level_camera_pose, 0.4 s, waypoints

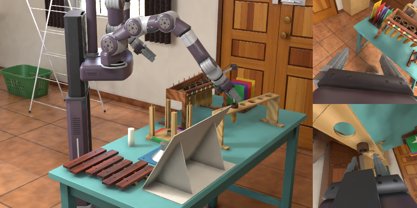R 374 709 2179, 62 75 25, -36 -1 93, 48. L -21 667 2813, 75 65 -7, -6 -4 -100, 94. Base. Camera 926, 0 32 95, 100 0 0
R593677795562575525464499593048 L495667953575565493494496400094 B500500500

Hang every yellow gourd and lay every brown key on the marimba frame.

R593685795561575525462500593048 L495667953576565493494496400094
